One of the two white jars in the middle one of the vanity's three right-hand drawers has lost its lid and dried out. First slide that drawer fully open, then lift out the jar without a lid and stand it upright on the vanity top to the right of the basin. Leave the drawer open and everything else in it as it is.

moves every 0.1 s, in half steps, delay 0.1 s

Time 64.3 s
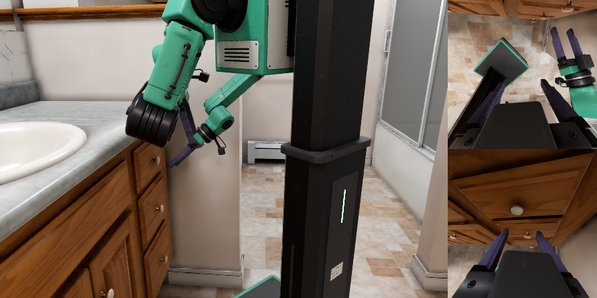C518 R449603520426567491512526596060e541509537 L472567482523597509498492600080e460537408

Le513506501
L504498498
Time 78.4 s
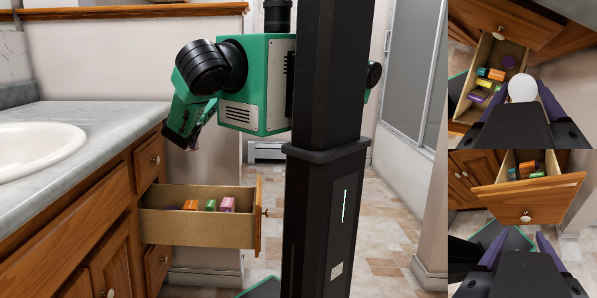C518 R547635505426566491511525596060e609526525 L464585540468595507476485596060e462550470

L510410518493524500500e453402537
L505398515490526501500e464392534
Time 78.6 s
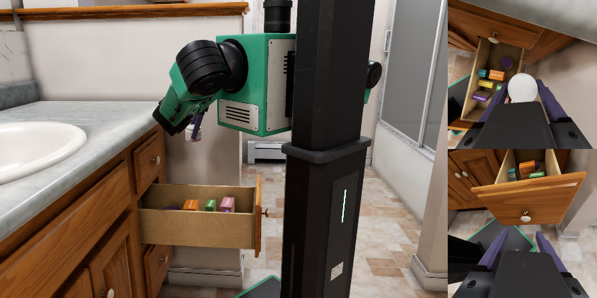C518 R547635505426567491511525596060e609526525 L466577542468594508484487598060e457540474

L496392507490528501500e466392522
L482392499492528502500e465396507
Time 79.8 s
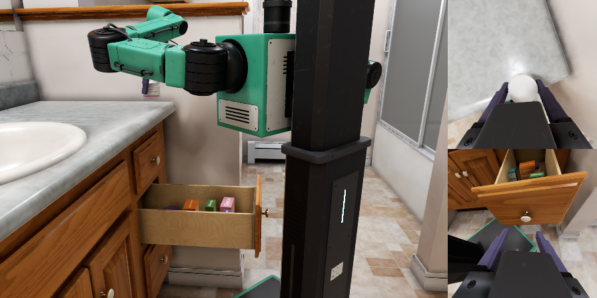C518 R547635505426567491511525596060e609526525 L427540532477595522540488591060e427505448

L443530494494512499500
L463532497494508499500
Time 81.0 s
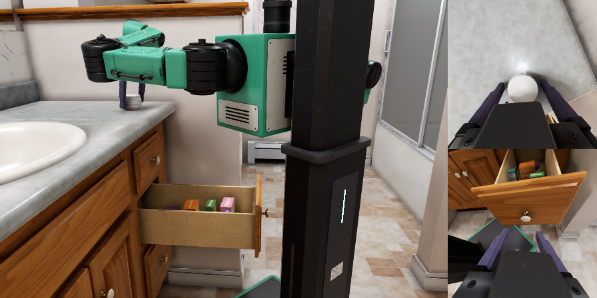C518 R547635505426567491511525596060e609526525 L416550531481596519547492588080e426509447

L504434493e507468509
L505424491e508462502
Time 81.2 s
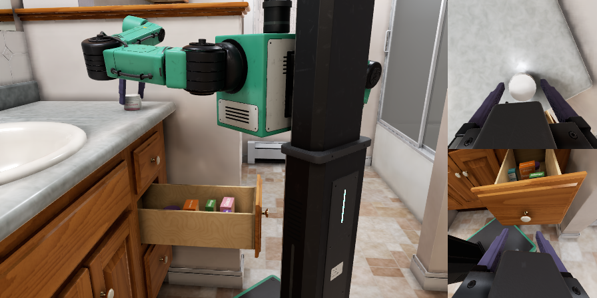C518 R547635505426567491511525596060e609526525 L416545531481596519547492588080e426508448

L508426491
L508434491
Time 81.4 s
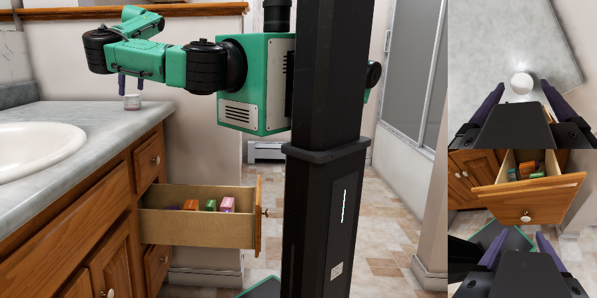C518 R547635505426567491511525596060e609526525 L417536530480596519547492588080e428502448

L507448492
L504464493
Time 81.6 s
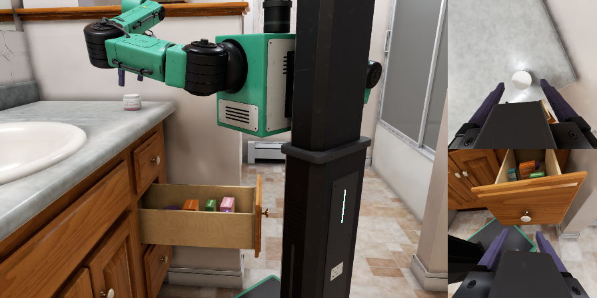C518 R547635505426567491511525596060e609526525 L418530530481596519547492588080e428500449

L500480496
hold
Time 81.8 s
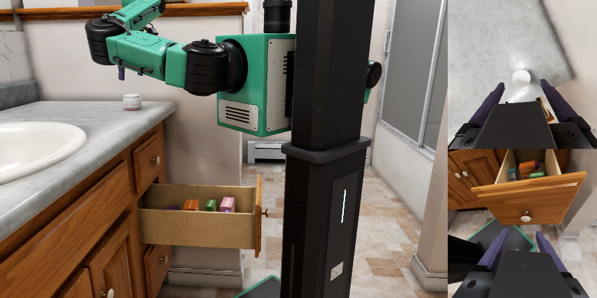C518 R547635505426567491511525596060e609526525 L418526529481596519547492588080e429498450

hold
hold
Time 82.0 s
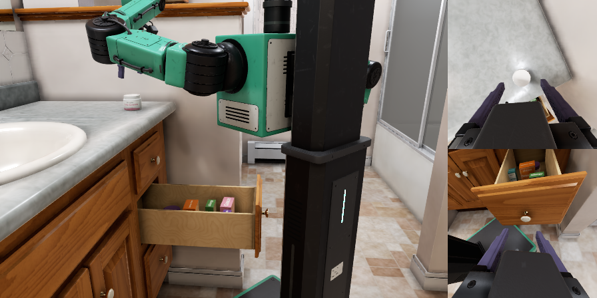C518 R547635505426567491511525596060e609526525 L418526529481596519547492588080e429498450

hold
hold
L500500496
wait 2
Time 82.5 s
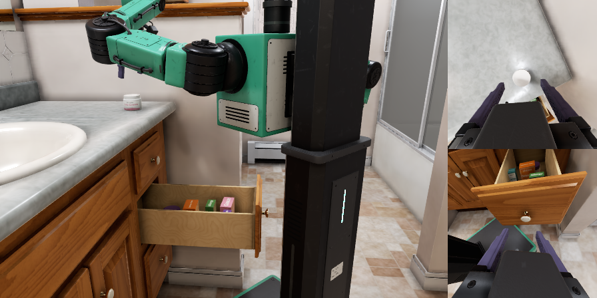C518 R547635505426567491511525596060e609526525 L418526529480596519547492588080e429498449

hold
hold
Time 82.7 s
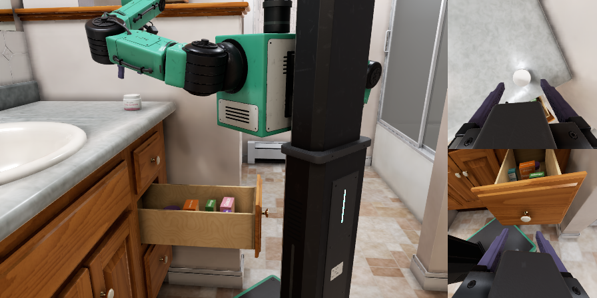C518 R547635505426567491511525596060e609526525 L418526529481596519547492588080e429498449

hold
hold
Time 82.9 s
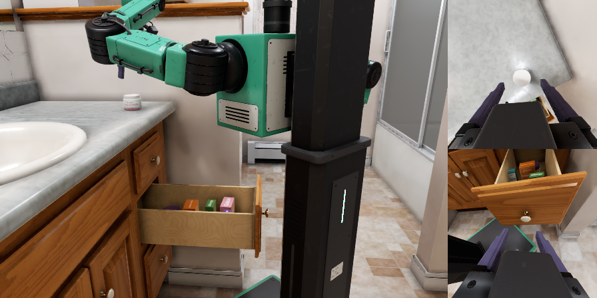C518 R547635505426567491511525596060e609526525 L418526529481596519547492588080e429498449

hold
hold
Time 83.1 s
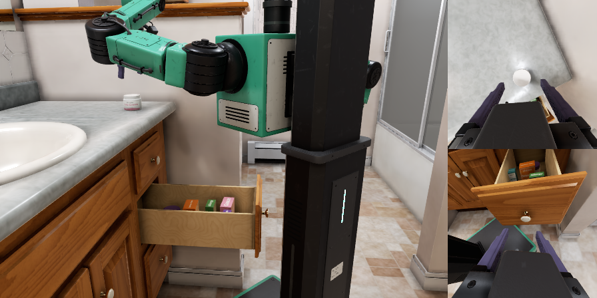C518 R547635505426567491511525596060e609526525 L418526529481596519547492588080e429498449

hold
hold
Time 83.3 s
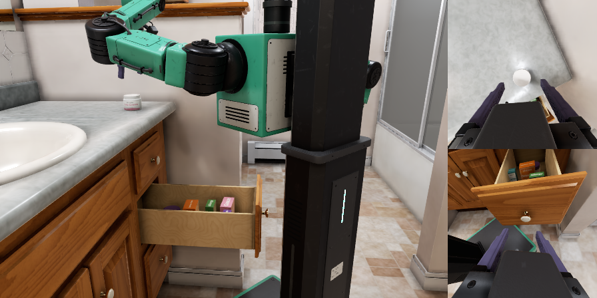C518 R547635505426567491511525596060e609526525 L418526529481596519547492588080e429498449

done
